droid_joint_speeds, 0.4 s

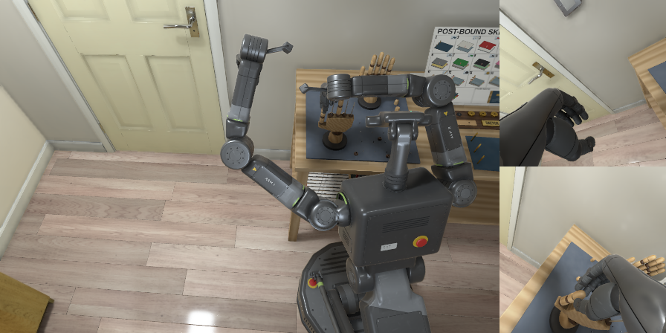R joints 155 -5 -87 78 -85 102 -85, 492 116 980, 0 0 -100, 97 -25 0, 9, tips 13 35 125, 21 59 127, 3 58 127, -13 70 122, -28 72 110. L joints 150 48 -70 70 83 -109 21, 567 353 1100, 0 0 -100, -100 0 0, 29, tips 15 -25 124, 21 -69 125, 4 -69 125, -12 -70 122, -28 -72 109. Torso joints 64. Base. Camera -347 490 1917, 56 -6 -83, -16 -99 -4

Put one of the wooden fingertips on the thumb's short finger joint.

[0.01, 0.00, 0.00, 0.00, 0.00, 0.00, 0.00, 0.85, 0.002, -0.013, 0.003, 0.002, 0.017, 0.003, -0.001, 0.016, 0.005, 0.000, 0.009, 0.000, 0.000, 0.009, 0.000, 0.00, 0.00, 0.00, 0.00, 0.00, 0.00, 0.00, 0.70, 0.000, 0.000, 0.000, 0.000, 0.000, 0.000, 0.000, 0.000, 0.000, 0.000, 0.000, 0.000, 0.000, 0.000, 0.000, 0.000, 0.000, 0.000, 0.000]
